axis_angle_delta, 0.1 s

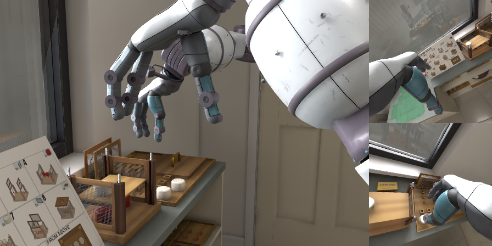R 710 1 221, 0 4 -100, 83 -56 -3, 52, tips 21 22 153, 34 94 155, 9 94 155. L 459 546 410, 0 1 -100, -100 2 0, 119, tips 21 14 152, 30 -130 154, 6 -130 154. Base. Camera 230 1171 543, 30 -93 -23, -95 -31 0

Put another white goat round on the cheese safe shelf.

right position: -1.8 -5.7 -1.3; rotation: -0.09 0.06 -0.99 10.6; thumb: 0.0 0.0 0.0; middle: 0.0 0.0 0.0
left position: 0.0 0.0 0.0; rotation: 0.97 0.24 0.06 0.1
base: 0.0 0.0 0.0
